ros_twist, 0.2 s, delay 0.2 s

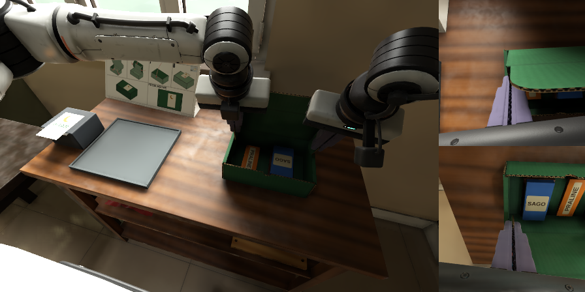R 513 -108 148, 43 0 -90, 8 100 4, 2. L 517 92 151, 42 1 -91, 10 -99 4, 2. Base. Head 17 47. Camera 146 23 478, 65 20 -73, 29 -96 0

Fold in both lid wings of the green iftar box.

right_twist: {linear: {x: -0.020, y: -0.002, z: -0.038}, angular: {x: -0.04, y: -0.34, z: 0.11}}
right_gripper: {position: 0.000}
left_twist: {linear: {x: -0.027, y: 0.003, z: -0.035}, angular: {x: 0.08, y: -0.36, z: -0.08}}
left_gripper: {position: 0.000}
cmd_vel: {linear: {x: 0.000, y: 0.000}, angular: {z: 0.00}}
head: {pan: 0.00, tilt: 0.00}
